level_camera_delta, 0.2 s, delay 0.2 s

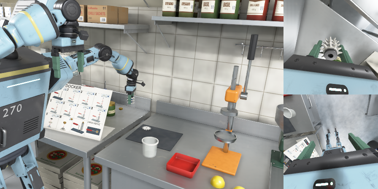R -249 194 871, 0 100 0, -43 0 -90, 110. L -53 582 1708, -1 100 1, -21 0 -98, 56. Base. Camera 684, 1 29 96, 100 -5 0

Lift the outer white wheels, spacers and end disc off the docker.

R500500500 L505559496500500500490
